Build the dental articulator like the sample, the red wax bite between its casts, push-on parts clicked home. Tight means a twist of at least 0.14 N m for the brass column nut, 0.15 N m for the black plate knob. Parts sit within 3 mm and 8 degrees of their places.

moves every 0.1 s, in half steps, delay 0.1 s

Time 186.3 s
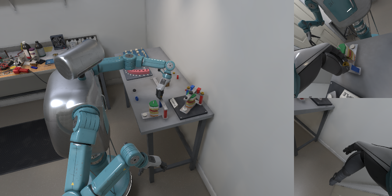C541 R496711361492600498595509529096t515488623i521606624m504606625e421688318 L513709500500600498555502584013t516468624i524440625m506440625e462654526

Lm500504498
Lt499493498i499503499m500502499
Lt500497499i500502499m500501499
L500498500t500501500i500501500m500501500
Lt500501500i500499500m500499500
Lt500501500
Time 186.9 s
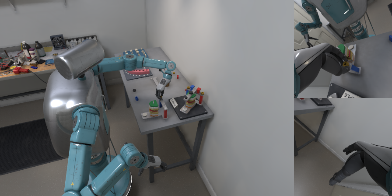C541 R495711361492600498595509529096t515488623i521606624m504606625e421689318 L513709500500600500556501583016t516470624i524438625m506439625e462654526

L500496500500498500500t500502500i500498500m500498500
L500490500500494500500t500503500i500497500m500497500
L502488501500482500500t500504500i500495500m500495500
L500488500500462500500t499502500m500495500
L499492502502436501500t499501500e453494580
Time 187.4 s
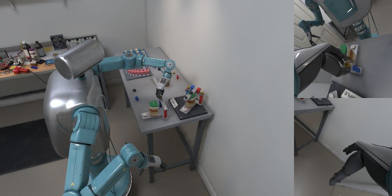C541 R496711361492600498595509529096t515488623i521606624m504606625e421689318 L514707500500600500543500590025t516474624i524433625m506434625e459653531

L498498504500408500500e436492601
L497500501500394500500
L498498499498390499500
L498498499499398497500e436464564
L498500499498412499500
